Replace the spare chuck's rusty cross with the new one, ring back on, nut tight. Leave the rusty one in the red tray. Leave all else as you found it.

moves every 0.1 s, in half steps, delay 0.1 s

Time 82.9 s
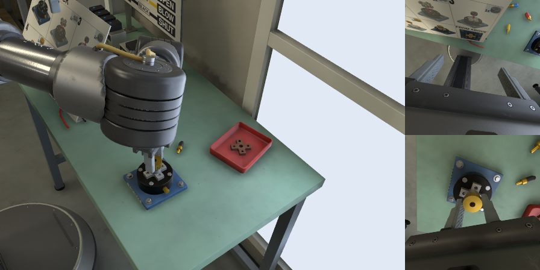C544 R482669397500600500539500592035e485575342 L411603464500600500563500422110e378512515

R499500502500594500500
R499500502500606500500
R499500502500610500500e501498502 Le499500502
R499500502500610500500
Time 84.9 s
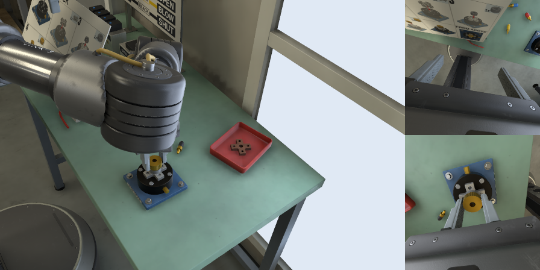C544 R482669396500600500414500448035e485577342 L411603464500600500563500422110e378512515

R499500502500612500500
R499500502500610500500
R499500502500608500500
R499500502500610500500e500498500 Le498500499
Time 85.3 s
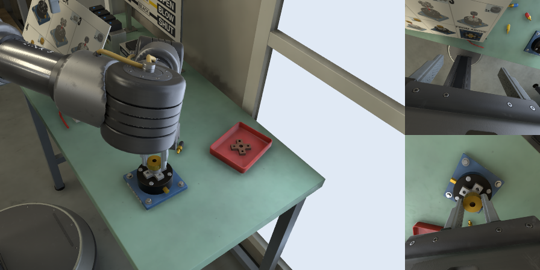C544 R482669396500600500403500523035e485577342 L411603464500600500563500422110e379512515

R499500502500612500500
R499500502500610500500
R499502502500604500510
R499502502500566500509
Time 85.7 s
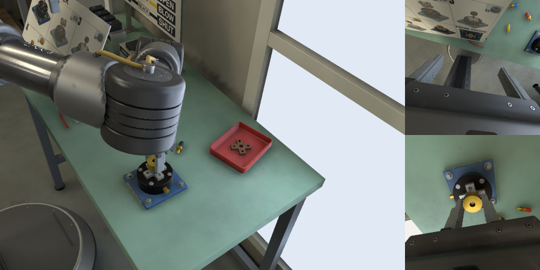C544 R482669397500600500447500585035e485577342 L411603464500600500563500422110e379512515

R499502502500528500500
hold
R500500500500492500500
R500498500500452500500e502494501
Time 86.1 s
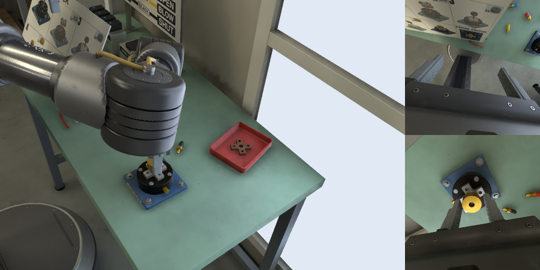C544 R482669397500600500466500594044e485578342 L411603464500600500563500422110e379512515

R498498499500412500500
R498500499500388500500
R498500499500382500500e499498502
R500500500500384500500
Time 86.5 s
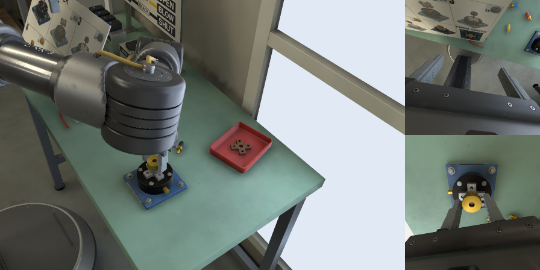C544 R482669397500600500418500557044e485577342 L411603464500600500563500422110e378512515

R500498500500382500500
R500500500500384500500e502498501
R500500500500382500500
R500500500500384500500
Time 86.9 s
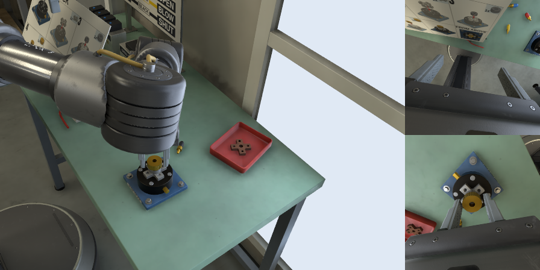C544 R482669397500600500402500478044e485577342 L411603464500600500563500422110e378512515

R500500500500382500500e501496498
R500500500500384500500
R500498500500384500500
R498500499500384500500e501498498
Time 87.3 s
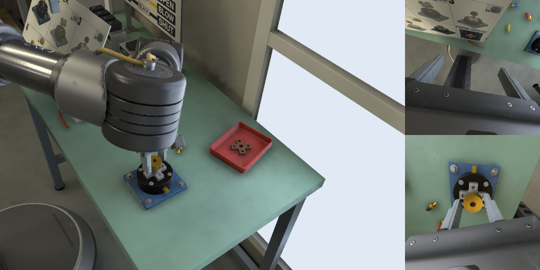C544 R482669397500600500450500414044e486576342 L411603464500600500563500422110e378512515

R498500499500382500500
R500500500500382500500
R500500500500384500500e501496498
R500500500502382501500
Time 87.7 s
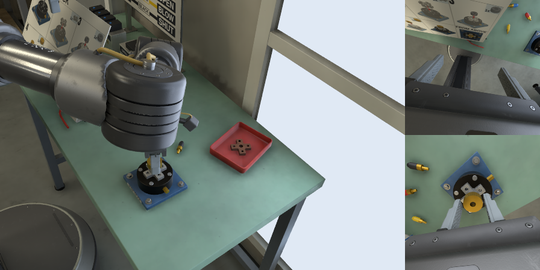C544 R482669397500600500529500404044e486576342 L411603464500600500563500422110e378512515

R499498502502382501500
R500500500500384500500
R500500500500382500500e501496504
R500500500500382500500
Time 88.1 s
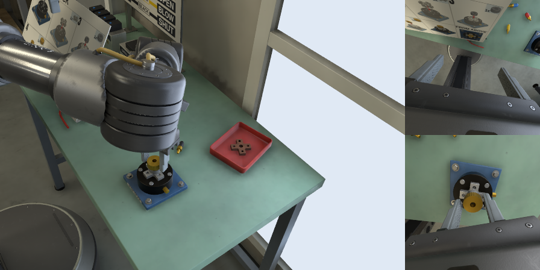C544 R482669397500600500590500457044e485576342 L411603464500600500563500422110e378512515

R499498502500382500500
R498500499500382500500
R500500500502384501500e499496498
R500500500502382501500
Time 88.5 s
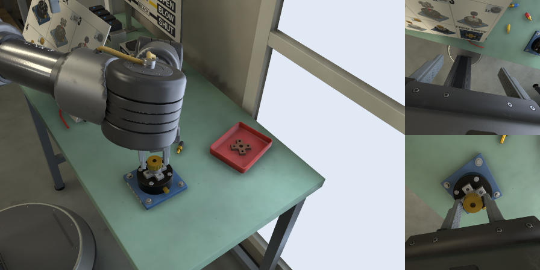C544 R482669397500600500592500538044e486576342 L411603464500600500563500422110e378512515

R500498500500392500500
R498500499498430499500
R500500500500472500500
hold
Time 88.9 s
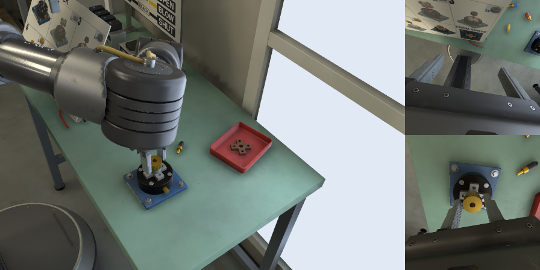C544 R482669397500600500553500585044e486576342 L411603464500600500563500422110e378512515

R500500500500500500481
hold
hold
hold
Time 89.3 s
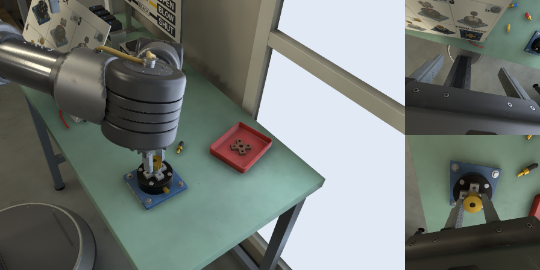C544 R482669397500600500552500585035e486576342 L411603464500600500563500422110e378512515

hold
hold
R500498500500546500500
R500498500500592500500e498496499
R500498500500616500500
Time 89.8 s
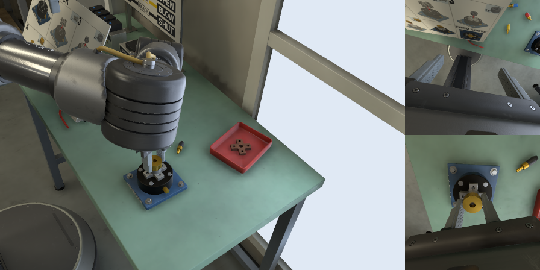C544 R482669397500600500569500573034e486576342 L411603464500600500563500422110e378512515

R500498500500616500500
R500498500500618500500
R500498500500618500500e500498500 Le500502500
R500498500500616500500
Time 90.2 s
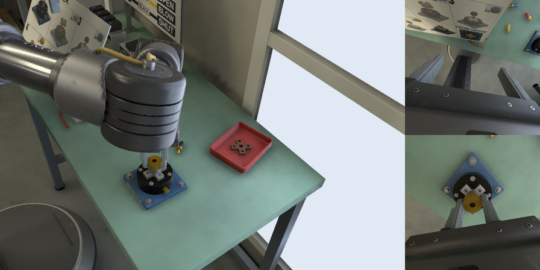C544 R482669397500600500600500499034e485576342 L411603464500600500563500422110e378512515

R500498500500616500500
R498498501500616500500
R498498501500618500500e501498502 Le501500498
R498498501500618500500
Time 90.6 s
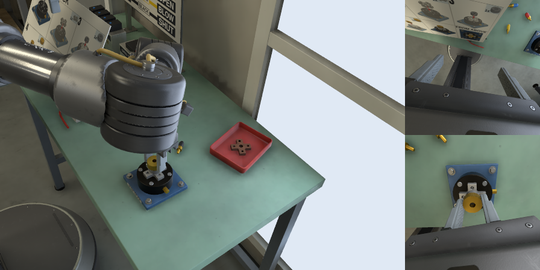C544 R482669397500600500567500426034e485576341 L411603464500600500563500422110e378512515

R498498501500618500500
R498498501500618500500
R498498501500616500500e501498502 Le501500498
R498498501500616500500
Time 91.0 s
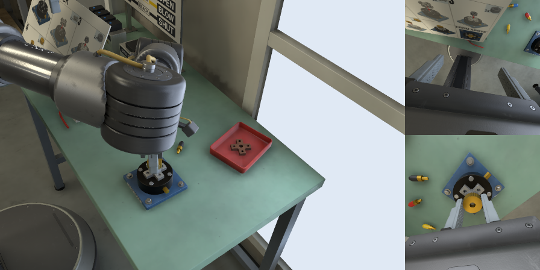C544 R482669397500600500491500400034e485577341 L411603464500600500563500422110e378512515

R498498501500618500500
R498498501500620500500
R498498501500618500500e501498502 Le500500500
R498498501500618500500
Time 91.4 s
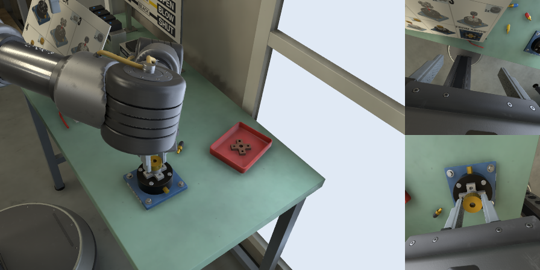C544 R482670396500600500420500440034e485577341 L411603464500600500563500422110e378512515

R498498501500616500500
R499498502500616500500
R499498502500618500500e502500501
R499498502500618500500
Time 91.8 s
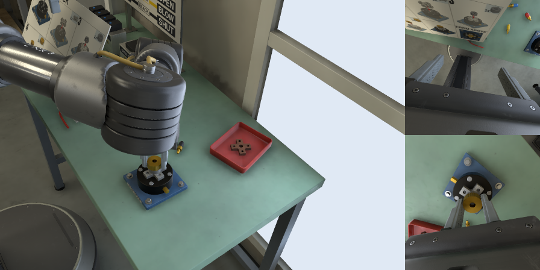C544 R482670396500600500402500518034e485577342 L411603464500600500563500422110e378512515

R499498502500616500500
R499498502500618500500e501500498
R499498502500610500510
R499498502500572500509
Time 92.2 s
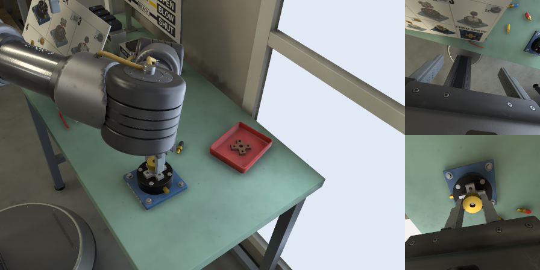C544 R482670396500600500447500585034e485578342 L411603464500600500563500422110e379512515

hold
hold
R500502500500492500500
R500500500500454500500
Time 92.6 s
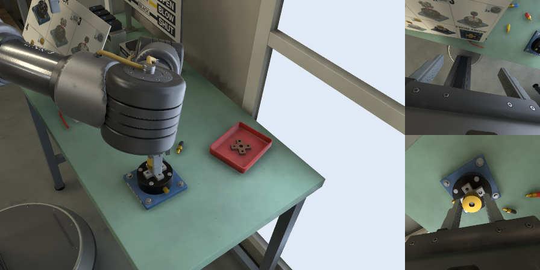C544 R482669397500600500466500594043e485578342 L411603464500600500563500422110e379512515

R500500500500412500500e502496501
R498500499500388500500
R498500499500384500500
R498498499500382500500e500496500
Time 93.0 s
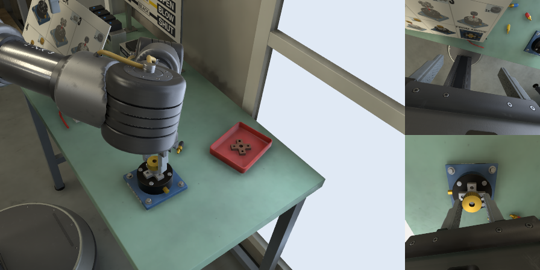C544 R482670397500600500418500557043e486577342 L411603464500600500563500422110e378512515

R500500500500382500500
R500500500500384500500
R500500500500382500500
R500498500500384500500e499494502
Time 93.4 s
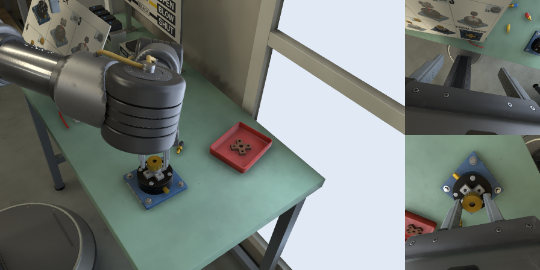C544 R482670397500600500402500479043e485577342 L411603464500600500563500422110e378512515

R500500500500382500500
R500500500500382500500
R500500500500382500500
R500498500500384500500e501496504
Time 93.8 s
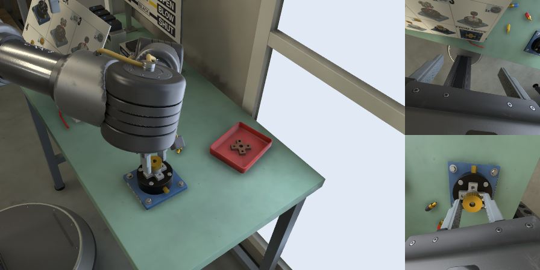C544 R482670397500600500450500413043e485577342 L411603464500600500563500422110e378512515

R500500500500382500500
R499500502501382498500
R500500500500384500500
R500498500500382500500e499492502
